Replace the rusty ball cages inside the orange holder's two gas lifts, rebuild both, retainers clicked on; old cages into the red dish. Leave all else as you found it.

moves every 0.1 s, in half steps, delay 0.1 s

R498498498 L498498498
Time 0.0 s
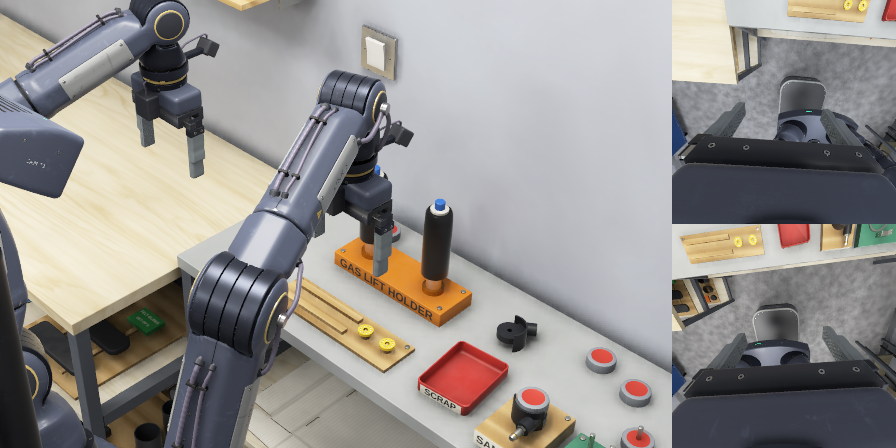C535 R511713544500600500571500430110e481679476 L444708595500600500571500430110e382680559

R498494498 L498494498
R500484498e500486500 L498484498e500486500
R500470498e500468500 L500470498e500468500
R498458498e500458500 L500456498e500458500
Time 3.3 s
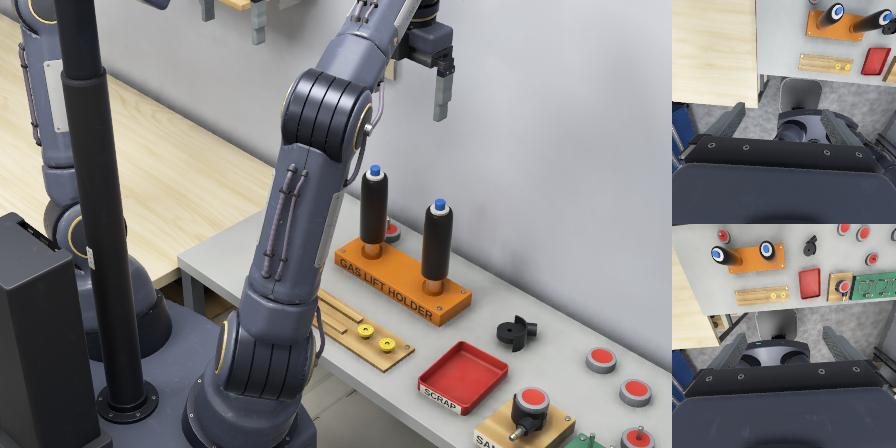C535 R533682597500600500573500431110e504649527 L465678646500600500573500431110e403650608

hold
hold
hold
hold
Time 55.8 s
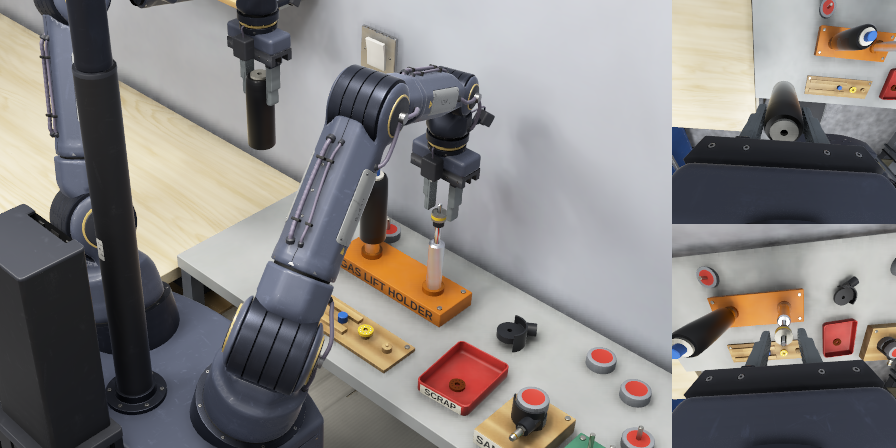C535 R551754629500600501572501431038e517666564 L473718661500600500572500431050e409651616

R498474496 L519496489
R500454496 L540496479
R500438494 L560496470
R506440476 L581494463
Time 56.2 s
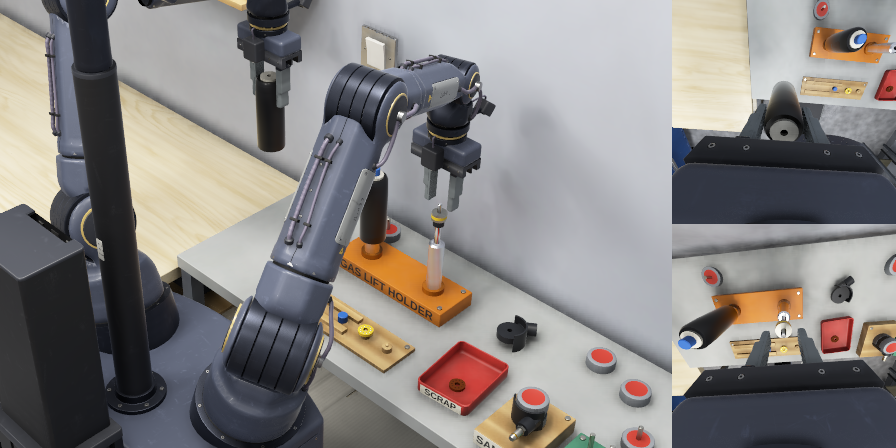C535 R551747629500600501572501431038e516665562 L479717659500600500572500431050e412651616

R513464449e494476466 L593494458
R521486425498500500492e497472452 L597494454
R524496407e504470440 L597494454
R527502400500500500500 L597494454
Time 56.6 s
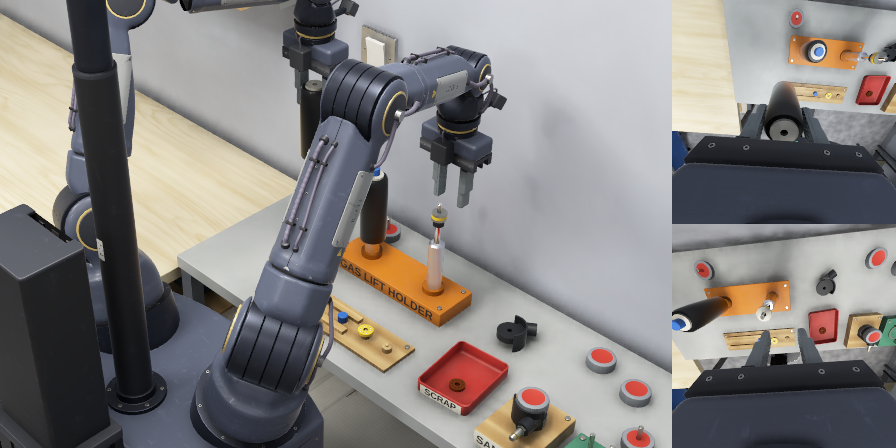C535 R554740617500600500572500431038e515660554 L499717650500600500572500431050e425653619

R527504400 L597496456
R529504398 L599496456
R529504398 L597496456
R527504400 L597494456
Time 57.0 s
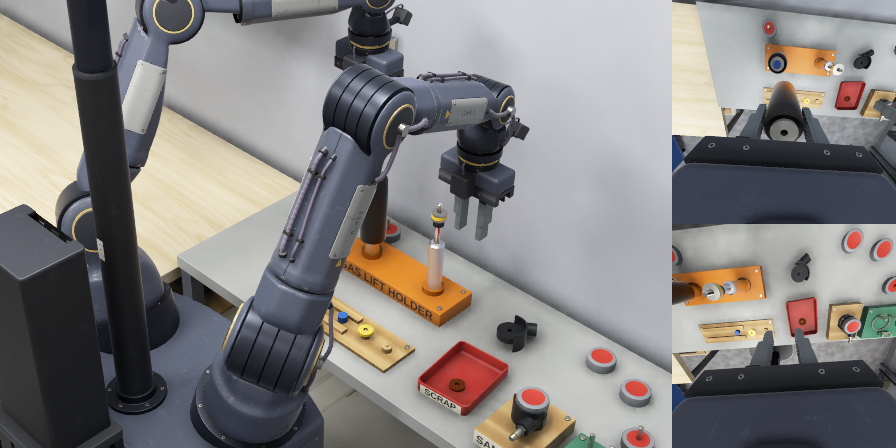C535 R561741595500600501572500431030e516654538 L521716641500600500573500431050e443658619

R524502405 L595494456
R521502419 L593496458
R514500445 L583498463
R506498466 L566510472
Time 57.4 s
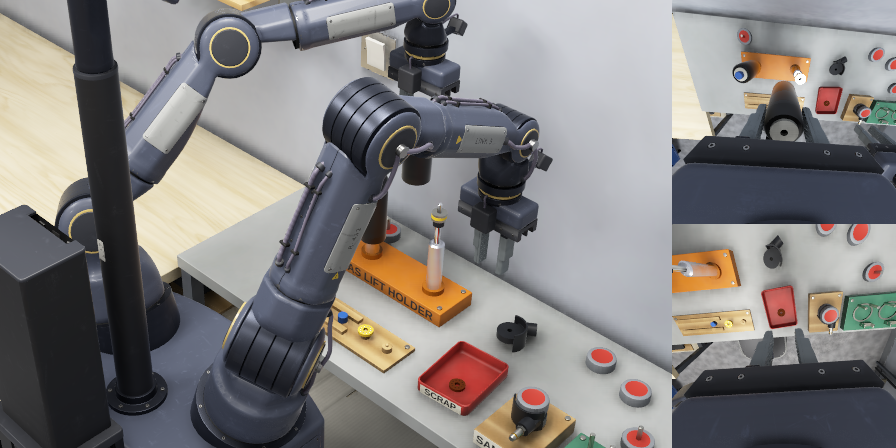C535 R567742575500600501573501431030e516651523 L544716631499600500572500431050e470673613

L543532483
R496498498 L518542493
L502542498
L496534500
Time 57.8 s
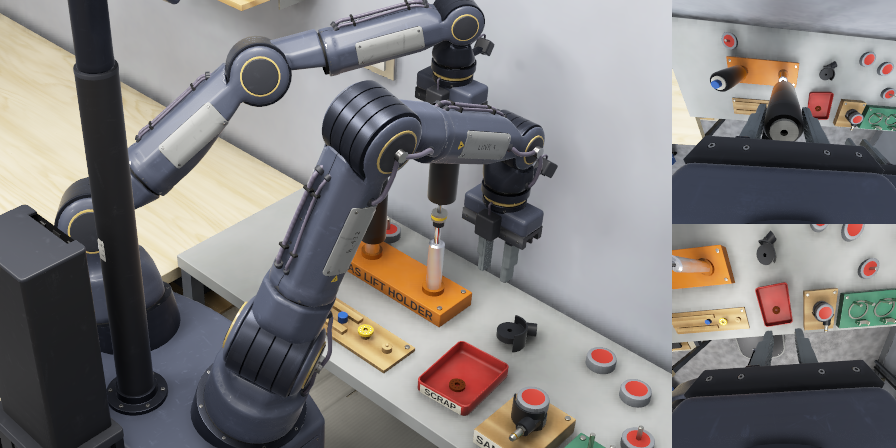C535 R567742573500600500572500431030e516651522 L551725628500600500572500431050e475678612

R498498500 L496526500
L496516500
hold
L496498500
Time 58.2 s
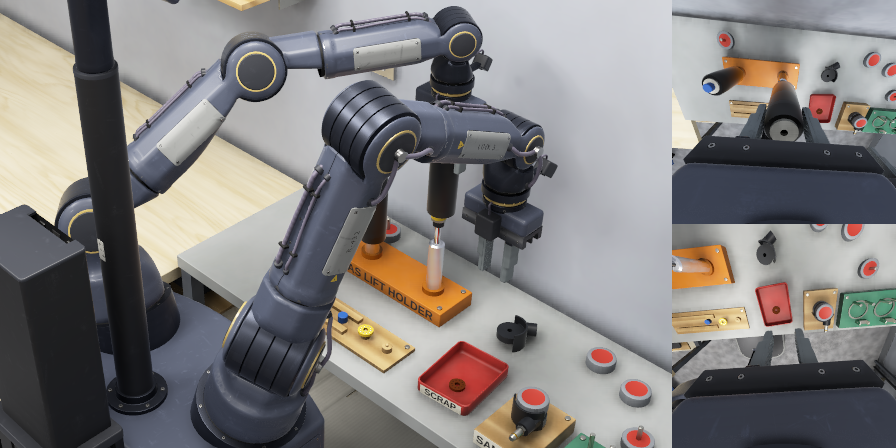C535 R567742573500600500572500431030e516651522 L551729628500600500572500431050e474677612

hold
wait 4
R496498502 L494496502
hold
R496498502
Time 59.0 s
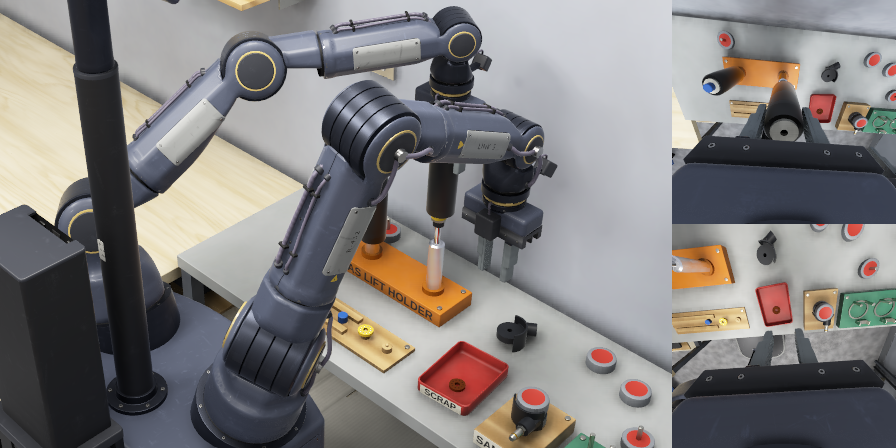C535 R567742573500600500572500431030e516651522 L551729628500600500572500431050e474677613

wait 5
L496498502
hold
L494500502
L494502502
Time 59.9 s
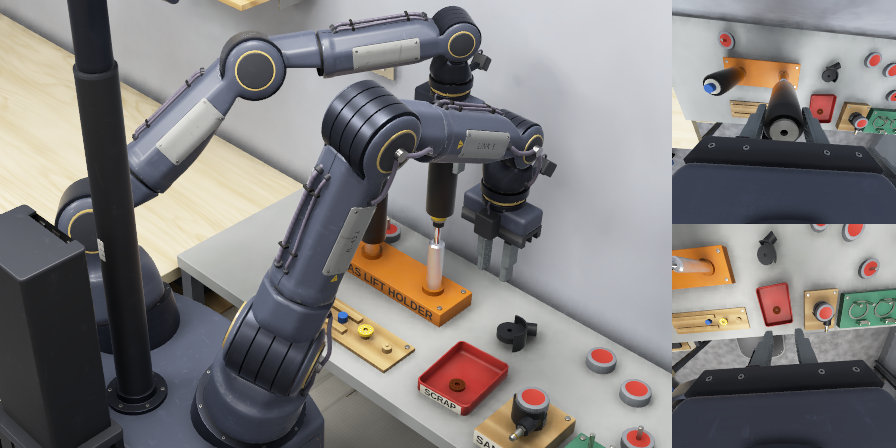C535 R567742573500600500572500431030e516651522 L551729629500600500572500431050e474677613

L496504500
L498506500
L498506500
L496508500
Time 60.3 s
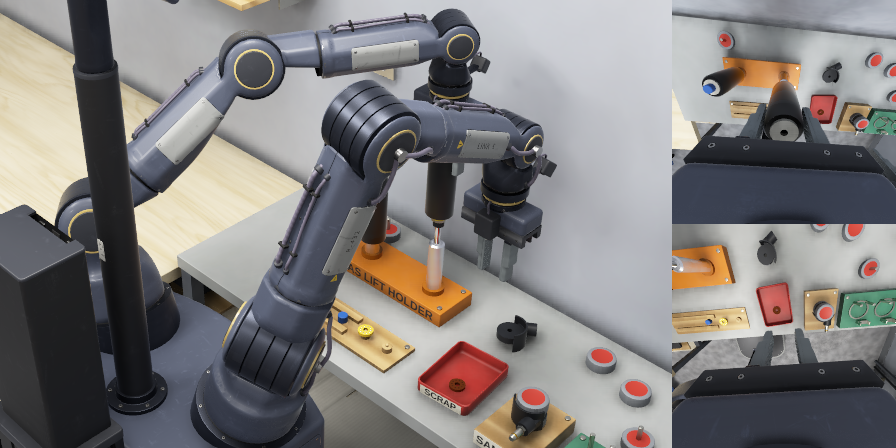C535 R567742573500600500572500431030e516651522 L550731629500600500572500431050e473677613

L496506498
hold
hold
L496512500
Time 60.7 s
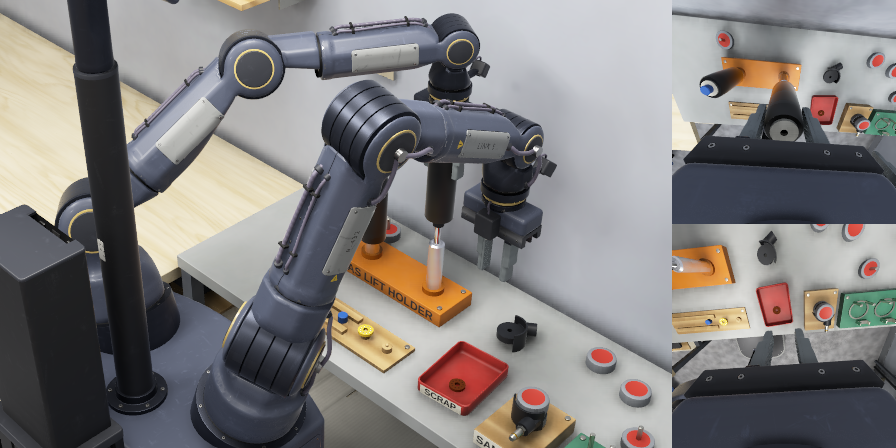C535 R567742573500600500572500431030e516651522 L550732629500600500572500431050e473677613

L496528500
L496544500
L496554500
L496548500
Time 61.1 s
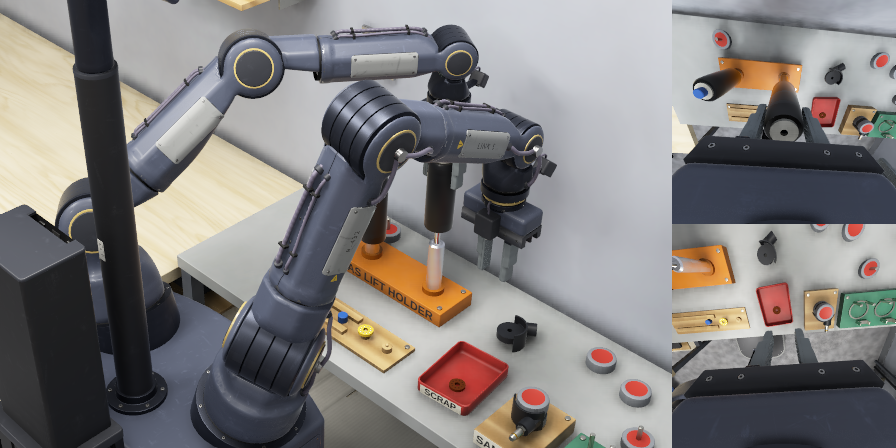C535 R567742573500600500572500431030e516651522 L550740629500600500572500431050e473677614

L496542500
L498542500
L498546502
L496540502
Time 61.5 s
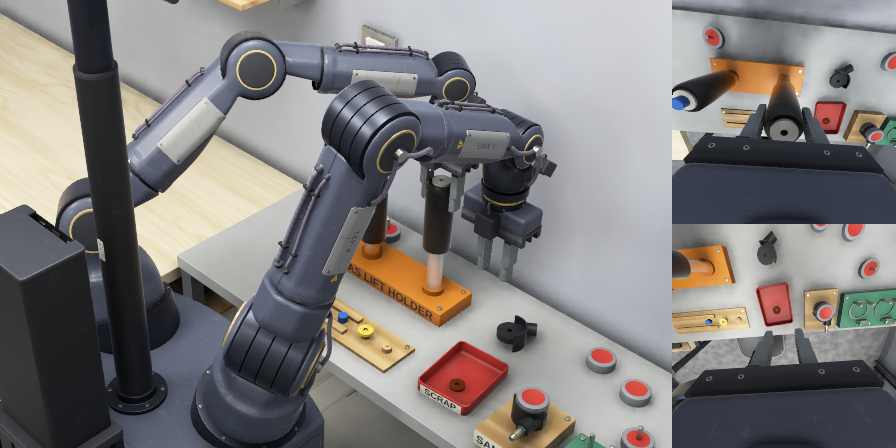C535 R567742573500600500572500431030e516651522 L550750629500600500572500431050e474679615

L496532500
L498516500502500500500
hold
hold
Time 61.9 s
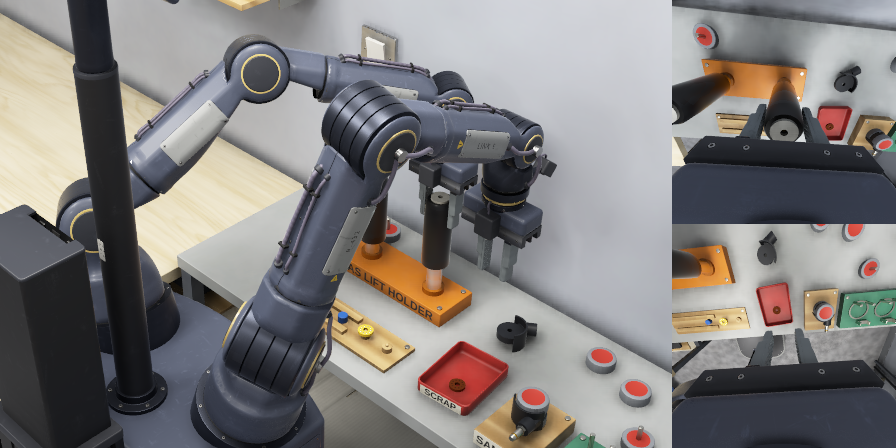C535 R567742573500600500572500431030e516651522 L550757629500600500572500431050e475680616

hold
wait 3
L498494502
hold
hold
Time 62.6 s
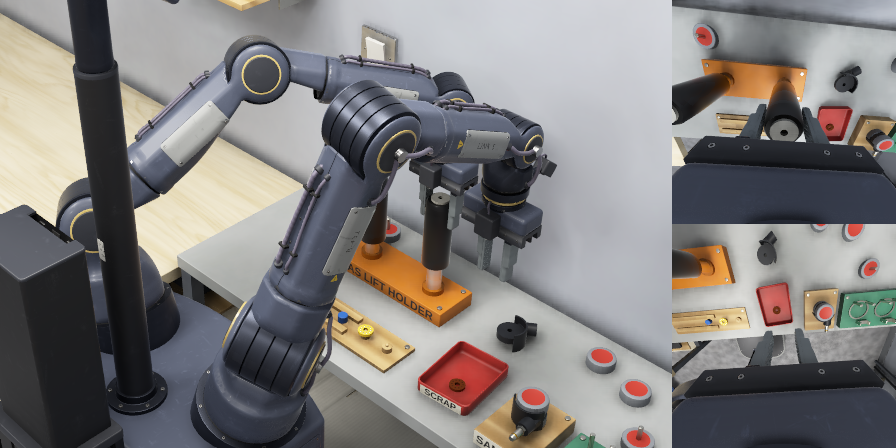C535 R567742573500600500572500431030e516651522 L551757629500600500572500431050e475681616

hold
L496498502
L496502500
L496506500
L496506500
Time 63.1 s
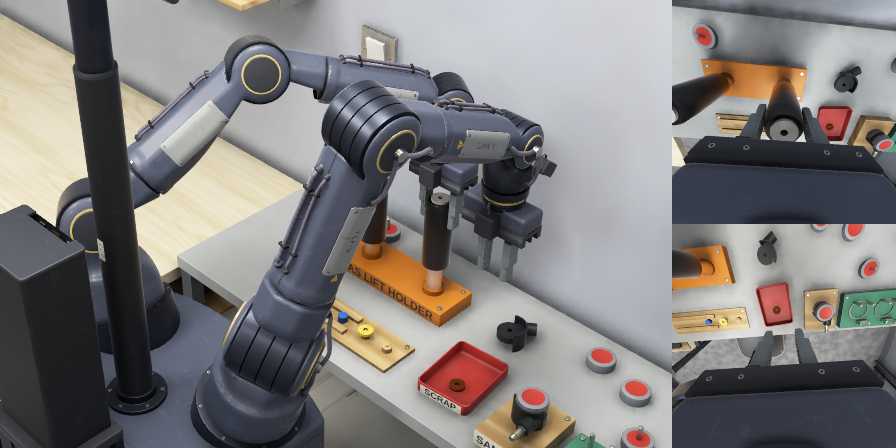C535 R567742573500600500572500431030e516651522 L550758629500600500572500431050e475681616

L496506502
R496498500 L498508502
L498510502
L496510502
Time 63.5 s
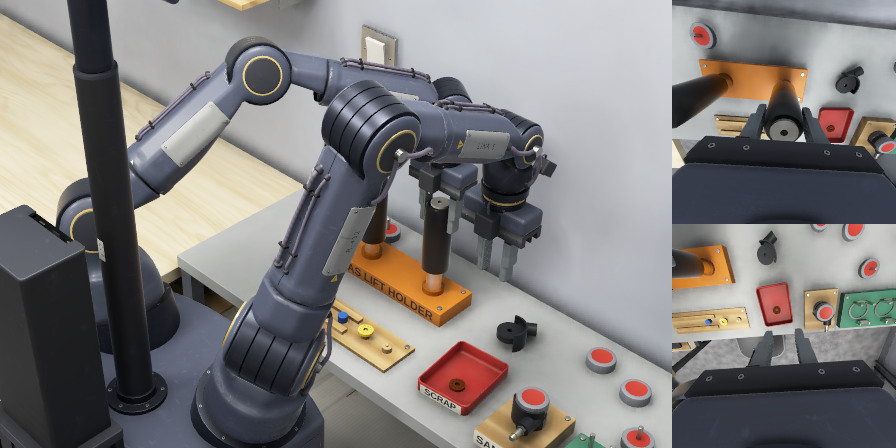C535 R567742573500600500572500431030e516651522 L551760629500600500572500431050e476681616

L496508502
L496508502
L496506502
L496502502
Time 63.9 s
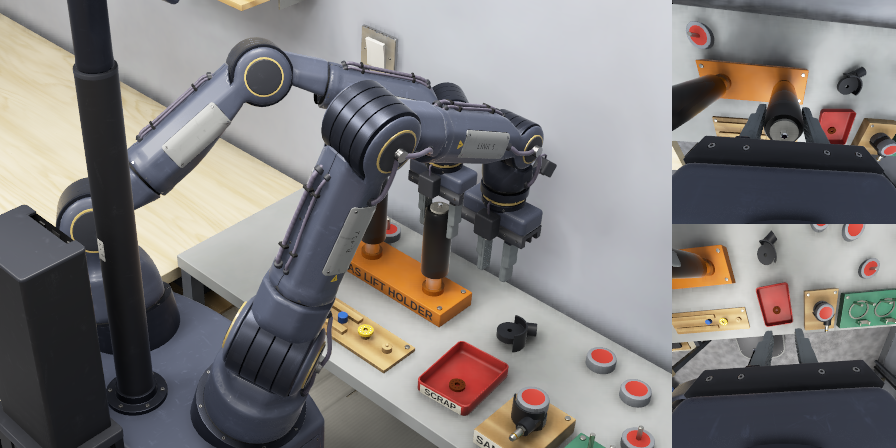C535 R567742573500600500572500431030e516651522 L550763629500600500572500431050e476682616

L498500502
hold
hold
L496500502502500500516
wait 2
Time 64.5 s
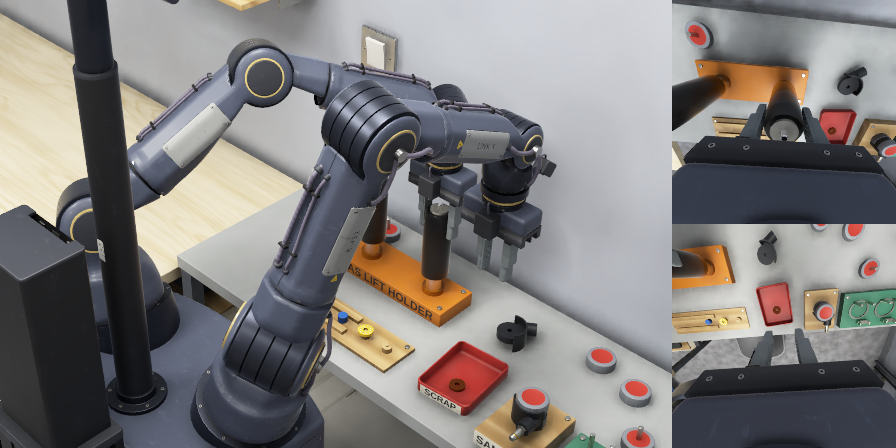C535 R567742573500600500572500431030e516651522 L550763629500600500572500431050e476682617

hold
L498498498
hold
L498496498
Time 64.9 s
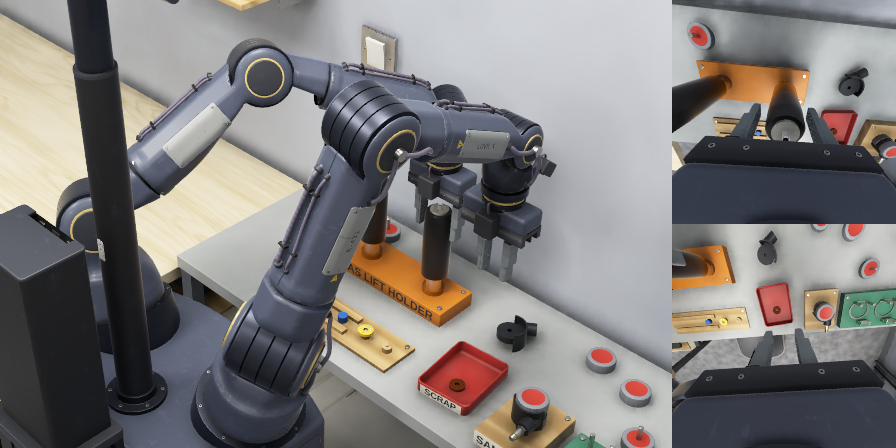C535 R567742573500600500572500431030e516651522 L550763629500600501572501431066e476682616

L496482500
L496462500
L498432498
R496500502 L496412498
